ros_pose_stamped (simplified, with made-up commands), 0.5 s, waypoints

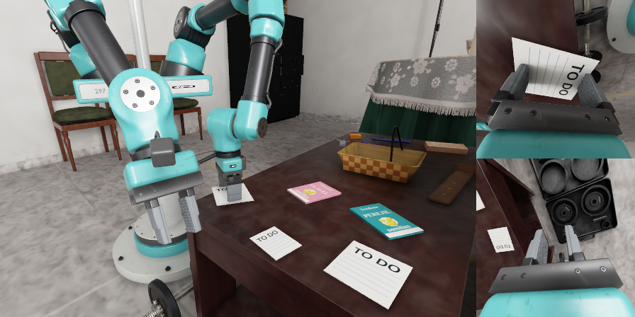R 832 -27 618, 45 10 -89, 21 -98 0, 33. L 536 155 512, 0 0 -100, -100 8 0, 87. Camera 1142 -54 822, -88 35 -32, 38 92 -4
right_pose: {position: {x: 0.8315, y: -0.0275, z: 0.6180}, orientation: {x: -0.966, y: -0.102, z: -0.236, w: 0.025}}
right_gripper: {position: 0.0326}
left_pose: {position: {x: 0.5360, y: 0.1551, z: 0.5119}, orientation: {x: -0.678, y: 0.735, z: 0.000, w: 0.001}}
left_gripper: {position: 0.0872}

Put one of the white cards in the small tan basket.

right_pose: {position: {x: 0.8316, y: -0.0274, z: 0.6180}, orientation: {x: -0.966, y: -0.102, z: -0.236, w: 0.025}}
left_pose: {position: {x: 0.5180, y: 0.1602, z: 0.5088}, orientation: {x: -0.804, y: 0.595, z: 0.002, w: -0.003}}
left_gripper: {position: 0.0870}
